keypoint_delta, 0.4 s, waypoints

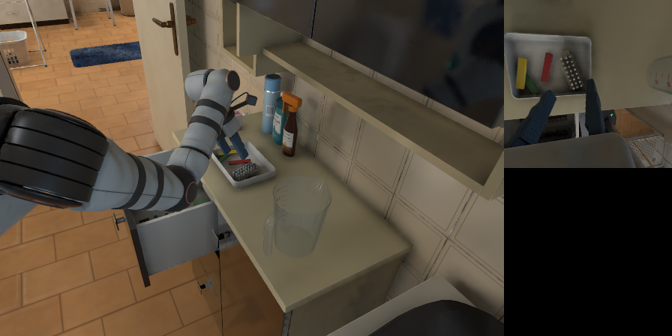R -12 520 747, 43 90 3, 66 -29 -69, 61. Camera 862, 2 60 80, 100 -3 0

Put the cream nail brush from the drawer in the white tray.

R483483476514491521510495516
